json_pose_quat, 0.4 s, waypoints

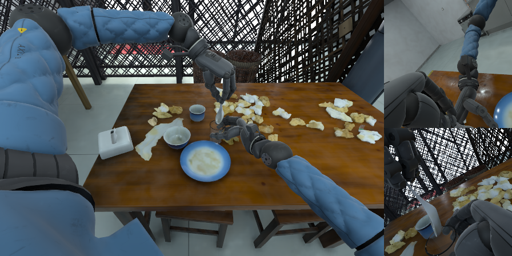R 573 300 58, -31 85 -43, 94 34 0, 47, tips 17 12 124, 26 75 125, 6 75 125, -15 72 121. L 569 302 186, 9 -18 -98, -25 95 -20, 0, tips 17 -43 122, 24 -53 124, 6 -53 124, -13 -48 121. Camera 200 61 458, 53 52 -67, 70 -71 0
{"right": {"position": [0.573, 0.300, 0.058], "rotation": [0.437, -0.484, -0.692, -0.309], "gripper": 0.047, "thumb": [0.017, 0.012, 0.124], "index": [0.026, 0.075, 0.125], "middle": [0.006, 0.075, 0.125], "ring": [-0.015, 0.072, 0.121]}, "left": {"position": [0.569, 0.302, 0.186], "rotation": [0.032, -0.130, 0.986, -0.095], "gripper": 0.000, "thumb": [0.017, -0.043, 0.122], "index": [0.024, -0.053, 0.124], "middle": [0.006, -0.053, 0.124], "ring": [-0.013, -0.048, 0.121]}}

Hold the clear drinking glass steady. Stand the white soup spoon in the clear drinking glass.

{"right": {"gripper": 0.031, "thumb": [0.017, 0.021, 0.123], "index": [0.026, 0.071, 0.124], "middle": [0.006, 0.074, 0.125], "ring": [-0.015, 0.071, 0.121]}, "left": {"position": [0.569, 0.301, 0.137], "rotation": [0.006, -0.131, 0.987, -0.096], "thumb": [0.018, -0.050, 0.120], "index": [0.023, -0.047, 0.122], "middle": [0.006, -0.050, 0.123]}}
